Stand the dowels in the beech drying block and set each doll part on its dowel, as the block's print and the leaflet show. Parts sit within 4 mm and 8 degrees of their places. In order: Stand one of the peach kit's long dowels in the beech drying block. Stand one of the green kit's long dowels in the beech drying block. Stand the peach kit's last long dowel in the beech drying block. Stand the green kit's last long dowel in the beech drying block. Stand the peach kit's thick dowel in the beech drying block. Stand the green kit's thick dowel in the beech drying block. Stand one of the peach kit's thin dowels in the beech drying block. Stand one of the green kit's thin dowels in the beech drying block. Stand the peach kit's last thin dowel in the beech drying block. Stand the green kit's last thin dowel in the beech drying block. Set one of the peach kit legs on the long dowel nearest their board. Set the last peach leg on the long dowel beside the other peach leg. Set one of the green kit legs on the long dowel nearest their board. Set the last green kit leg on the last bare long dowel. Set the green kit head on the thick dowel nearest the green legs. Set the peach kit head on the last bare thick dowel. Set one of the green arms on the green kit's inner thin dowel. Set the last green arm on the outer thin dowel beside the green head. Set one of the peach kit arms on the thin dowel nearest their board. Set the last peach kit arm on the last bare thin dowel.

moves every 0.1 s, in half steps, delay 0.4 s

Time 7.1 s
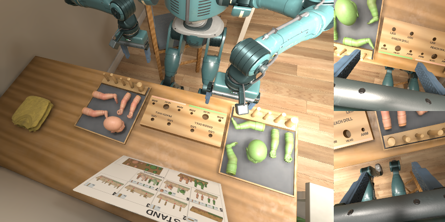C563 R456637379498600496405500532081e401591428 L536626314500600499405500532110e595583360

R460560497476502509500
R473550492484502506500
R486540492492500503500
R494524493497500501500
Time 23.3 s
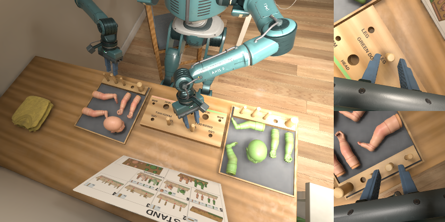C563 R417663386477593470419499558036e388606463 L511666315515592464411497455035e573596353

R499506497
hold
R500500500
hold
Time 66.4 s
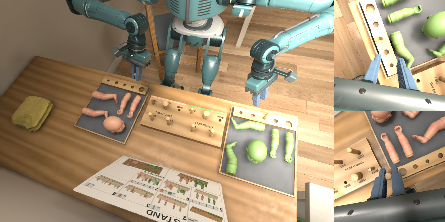C563 R456646359479592468415499553011e404595421 L579654331522593469422498437032e632596380

R590534451498470499500
R583544456498472499500 L500500500
R572552462501476498500
R552554473500480500500
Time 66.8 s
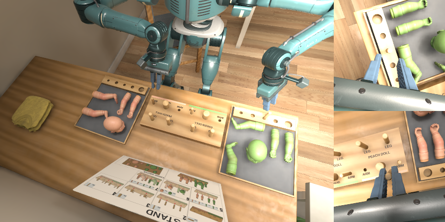C563 R475648349486593465406498534011e418596407 L588659328524592470424498434032e637600386

R532552482498486499500
R515542491
R503528497500498500500
R498514499
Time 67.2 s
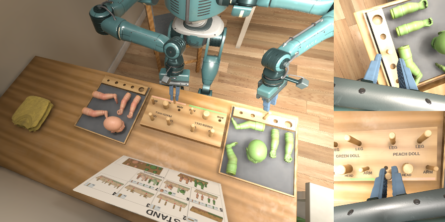C563 R494658339494593464401499512011e432602397 L588660328524592470425499434032e637600386

hold
hold
R499500502
hold
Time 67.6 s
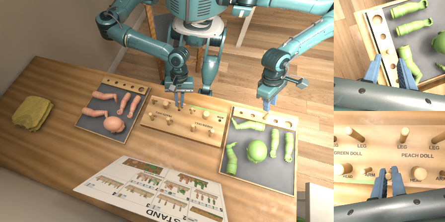C563 R497666337496593463400499508011e436607395 L588660328524592470425499434032e637600386

R500504500
R498510499
R500512500501500498500
R500512500
R500512500
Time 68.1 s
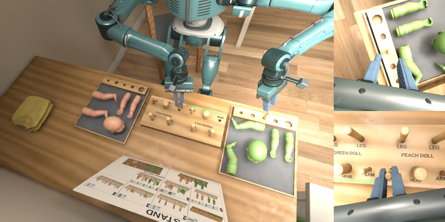C563 R497666337496593463400499508011e435607395 L588660328524592470425499434032e637600386

R500512500
R500512500
R500512500
R500512500
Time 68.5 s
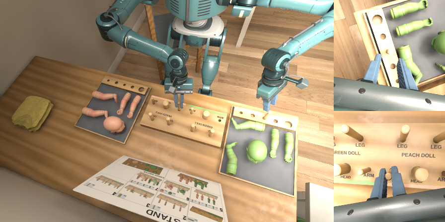C563 R497669337497593463400500508011e435608395 L588660328524592470425499434032e637600386

R500510500
R500510500
R500512500502500501500
R500512500
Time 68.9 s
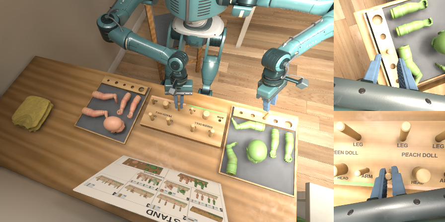C563 R497671337497593463400499508011e435610395 L588660328524592470425499434032e637600386

R500510500
R502506501
hold
hold
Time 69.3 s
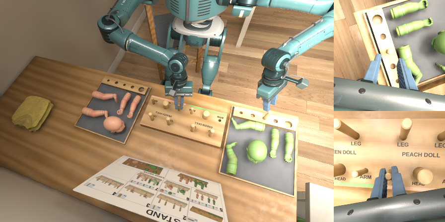C563 R497673337497593463400499508011e436611395 L588660328524592470425499434032e637600386

R500500500501500498521
hold
hold
R500500500
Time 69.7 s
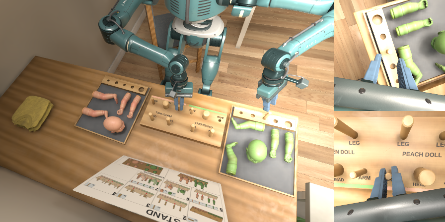C563 R497675337496593464400499508011e436611395 L588660328524592470425499434032e637600386

hold
hold
R499496502 L500504500
R500480509 L503514497
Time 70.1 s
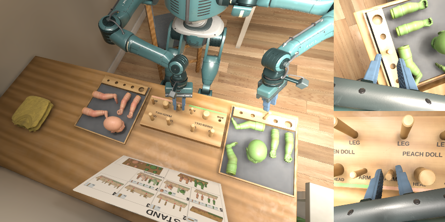C563 R497675337497593464400500508030e436612395 L588660328524592470425499434032e637600386

R501462513499500502500 L506526492
R502454516 L509538489
R502458516 L510544487500498500500
R500478509 L510540487
R499492502 L509534489
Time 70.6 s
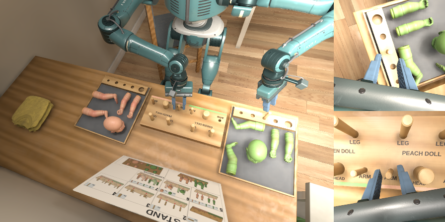C563 R497673338497593464400500508032e435611395 L589661327524592470425499434032e637601385

R500500500 L508526493
L504518495
L502508496
hold
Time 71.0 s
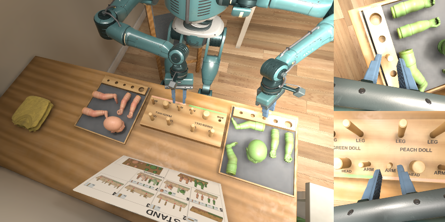C563 R498665341496593463400499508032e434606396 L591670325525592471425499434032e636602384

hold
L500500500502500501468
hold
L500500500
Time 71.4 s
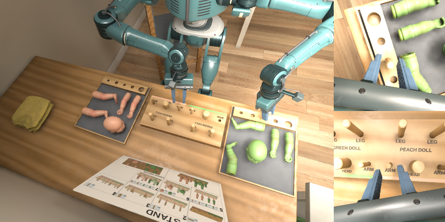C563 R497665341496593464400499508032e434606396 L592674323525592470425499434032e636603384

hold
hold
hold
hold
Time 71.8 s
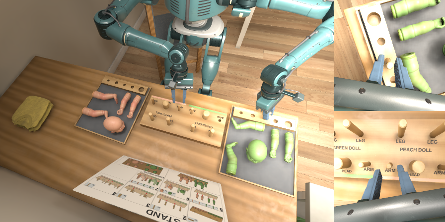C563 R498665341496593464400499508032e434606396 L592674323524593471425499434016e636603383

hold
R478496501501506498527 L500486500
R452490500503514499500 L498468499
R428486500505522498500 L487454501500502500500
R414484501505528498500 L470446499500506500500e493478492
R405482501508532497500 L444446499500510500500e475470473
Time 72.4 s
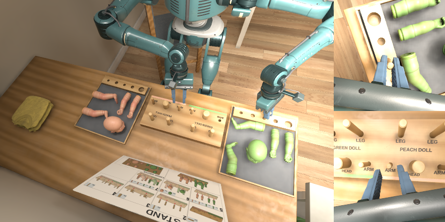C563 R498665341496593464400499508032e434606396 L592674323524593471425499434011e636603384

R403482500508536497500 L422452498500512500500e458468457
R408484500506536496500 L407464497500514500500e448466450
R411484502506536496500 L401476497502514501500
R416486502507538494500 L401486497502514501500
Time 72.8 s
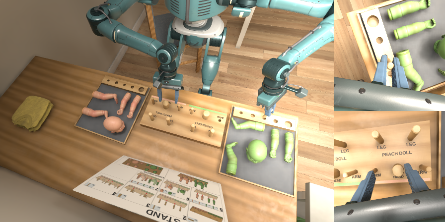C563 R484663341492594467403500523059e426605400 L589665323523593470424499435011e636601383

R419488501507538494500 L401498497500514500500
R419490501506536496500 L402510498499516502500
R420488501506536496500 L411522497499514502500e432496461
R425490501506536496500 L435532497499510502500e445502471
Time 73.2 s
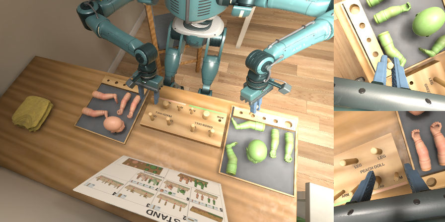C563 R463659342488596475412501548059e416603407 L570657323521593469418499443011e625594373

R427490502504538495500 L457538498500508500500e463512479
R427492502504538495500 L478536499e479510488
R427494502504538495500 L493526501e494508495
R429496501502538495500 L502512501
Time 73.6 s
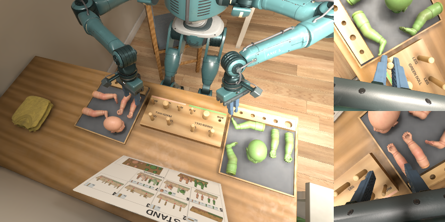C563 R446656342486598483429502570059e410602413 L549658322517593467412499452011e610592363

R431496502503536493500
R431500502503536493500
R432502500502536495500
R435502499502536495500
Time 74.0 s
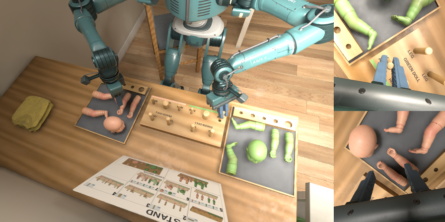C563 R432655343486598490449501586059e407602416 L543665322516593466411499455011e604594360

R435504499501538494500
R436508500501538494500
R436512502501536494500
R438518501501536494500
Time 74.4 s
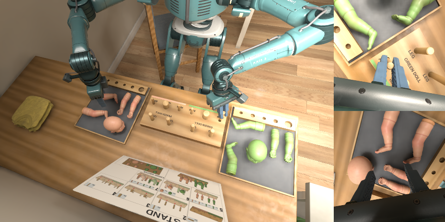C563 R415654343490599496478501597059e405603418 L543666322516593466411499455011e604594360

R439524499501536494500
R446530498500532496500
R457534498499528497500
R472536498499520497500
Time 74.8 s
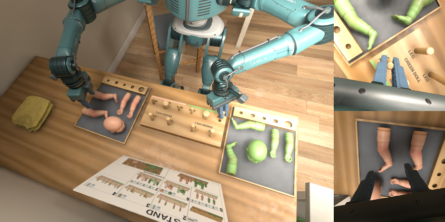C563 R401656343495600500506501600059e405604418 L543666322516593466411499455011e604594360

R485536500499510497500
R494522499500504500500
R498508499
hold
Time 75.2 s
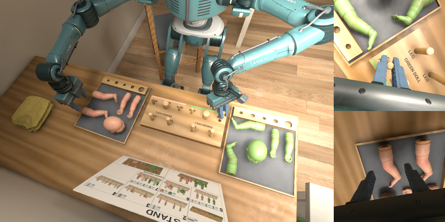C563 R389662343499600501530500595059e407607416 L543666322516593466411499455011e604594360

hold
L500502500
L500506500
L500510500502500501500
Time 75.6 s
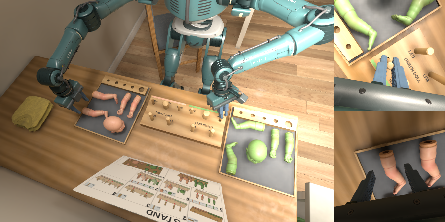C563 R387667343500600501535499594059e408610414 L543666322516593466411499455011e604594360

L498512499
L500512500
L500510500
L500510500
L500512500
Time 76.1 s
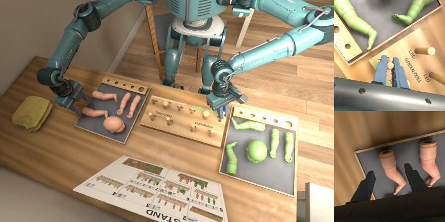C563 R387667343500600501535499594059e408610414 L543667322516593466411499455011e604594360

L500512500
L500512500
L500512500
L500512500503500499500
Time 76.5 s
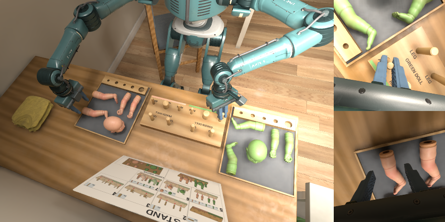C563 R387667343500600501535499594059e408610414 L543669322516593467411499455011e604596359

L500510500
L499512502
L502510501
L502506501
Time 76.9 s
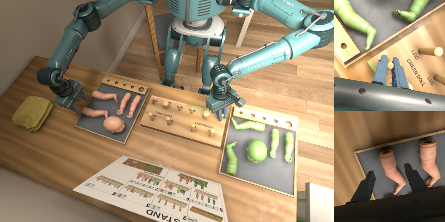C563 R387667343500600501535499594059e408610414 L543672322516593467411499455011e603597359

hold
hold
L499502502500500500521
hold
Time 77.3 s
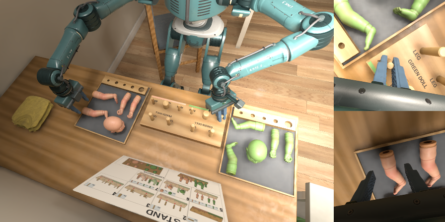C563 R387667343500600501535499594059e408610414 L543674322516593468411500455011e603598359

L500500500
hold
hold
R500510500 L498486504
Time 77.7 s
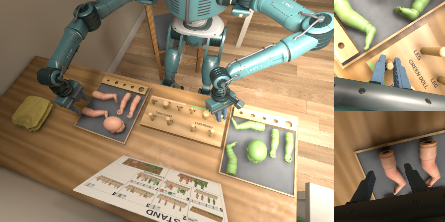C563 R387667343500600501535499594059e408610414 L543675322516593468411500455020e603598359

R498524499 L494468508
R496540498 L492456514e502474505
R496552498497500501500 L492454514
R498554499 L495468511
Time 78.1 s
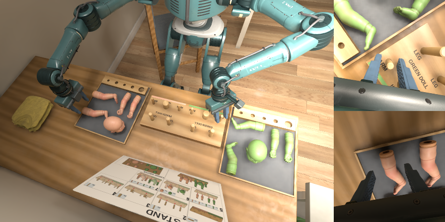C563 R387667343500600501535499594059e408610414 L543675322516593468411500455032e603598359

R498546499 L498486505
R501538498
R500528500 L500500500
R500516500
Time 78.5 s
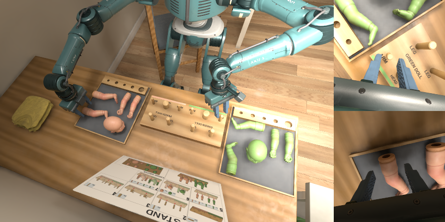C563 R387677343499600500535500594059e409614414 L541666325516593468411499455032e603594360

hold
hold
R500500500500500500460
R500500500500500500460
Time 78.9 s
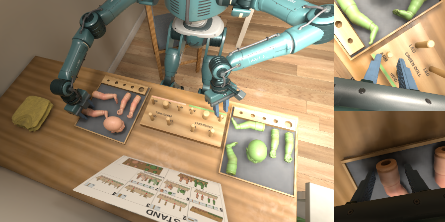C563 R386684343499600500535500594059e411618413 L541665326516593468411500455032e603593360

R500500500500500500460
R500500500500500500460
R500500500500500500462
hold
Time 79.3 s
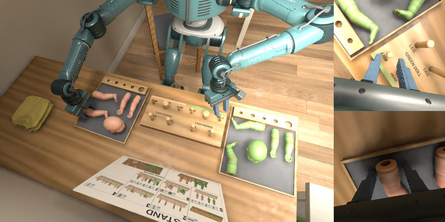C563 R386684343499600500535501594052e411618413 L541665326516593468411500455032e603593360

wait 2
R500482500 L484484502503496503524
R502460501 L467468505506492507500
R506438501496500500500 L453452507509486509500
R514424498489500500500 L445442510512480512500
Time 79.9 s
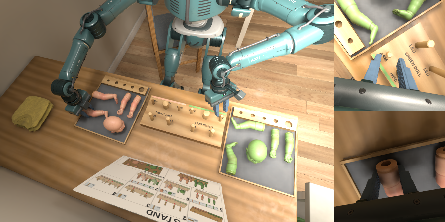C563 R387684343499600500535501594035e411618413 L541665326516593468411500455032e603593360

R528410495479502497500e455454550 L440438512515478516500
R542406495471502496500e452460562 L440440510517476516500
R553408495467502496500e458472564 L440442510517474516500
R559412491464504497500e466478561 L442442511517474516500
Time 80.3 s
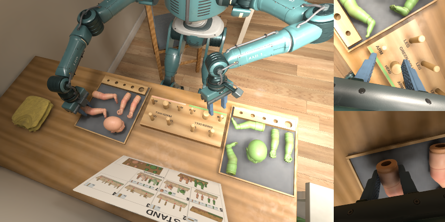C563 R387677343499600498535502594035e408615415 L535659327514595472413498450055e599591359

R561420492464504497500e473482554 L447446511517474516500
R563426491462502496500 L446446508518474519500
R565434492462502496500 L446448508518474519500
R564436494462502496500 L448448509517474516500e469482501
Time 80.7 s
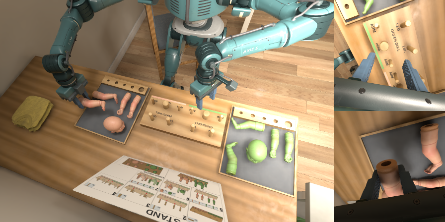C563 R394660342500598482536517592035e399607428 L524647329507599484423495437056e591587357

R564440494461502498500 L448448509517474516500
R567442493461504498500 L446446508516474518500
R567446493464504497500 L447448507516474518500
R569446494464502497500 L445446506517474516500
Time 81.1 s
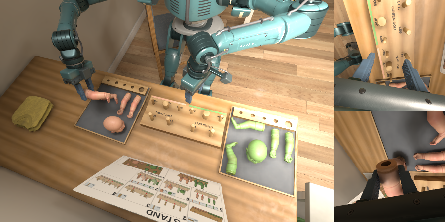C563 R409641340500588452539544581035e394604438 L510633331494600500439496421056e584585357

R572448495461502498500 L444444508517474516500
R574450496461502498500 L441442509516474518500
R579450496461502498500 L439438508516474518500
R579452496464502497500e512504468 L437436509517474516500
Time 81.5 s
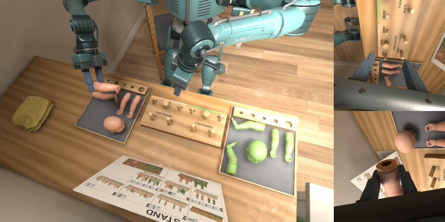C563 R423628338499571429542564564035e392603443 L499622333480598510456500410056e578582357

R576458497467502496500e515502463 L438438507515478516500
R571464499470502498500 L445444506512482512500
R560474499477502498500 L456454504509486509500
R545480498485502500500 L465466504506490507500
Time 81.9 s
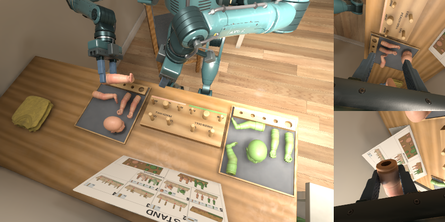C563 R439617337499548412543580542035e392605441 L486609335465592517474508404056e570580358

R524490500492502499500 L481482503
hold
hold
hold
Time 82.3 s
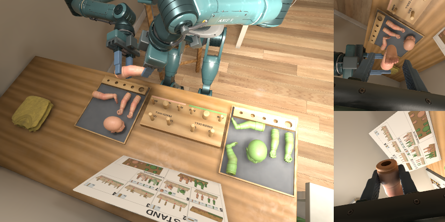C563 R455609337498527404545586523035e396606433 L474597337455587520487516402056e560576361

L493510501
L488520503499500497500
L482530505
L480536506e492508499
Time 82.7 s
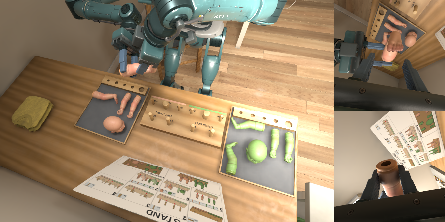C563 R458608337497524403546586520035e397607430 L472594337453586520489517402056e558576361

L481536509
L483530508
L489522506
L492514503
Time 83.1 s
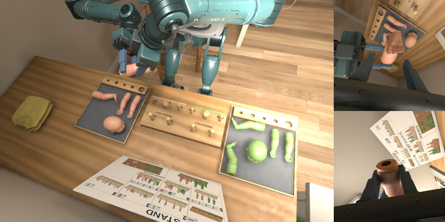C563 R458608337497524403546586520035e397607430 L470598338454587520489516402056e557577361

L497508501
hold
L500500500
hold
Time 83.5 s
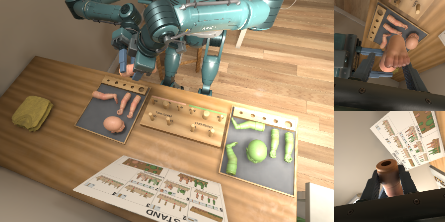C563 R458608337497524403546586520035e397607430 L466605339454587520489516402056e556579360

L500498500500500500460
L500500500500500500460
L500500500500500500460
L500500500500500500460
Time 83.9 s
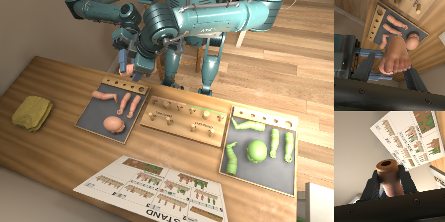C563 R458608337497524403546586520035e397607430 L465606339454587520489516402056e556580360

L500500500500500500465
hold
hold
hold
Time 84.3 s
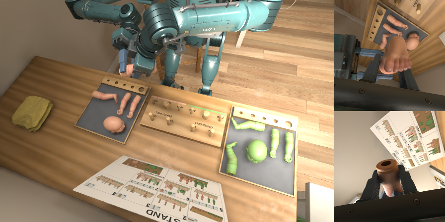C563 R458608337497524403546586520035e397607430 L465606339454587520489517402034e556580360

R500500500499500502518
hold
hold
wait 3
R501496512
